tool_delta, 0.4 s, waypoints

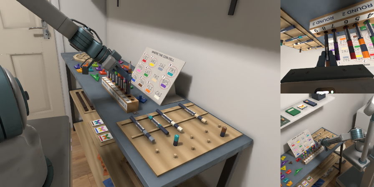R -32 253 679, 74 65 20, -26 0 97, 12. Base. Camera 391, 3 43 90, 100 -7 0

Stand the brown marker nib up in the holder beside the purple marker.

R504500504500500500488 B500500500
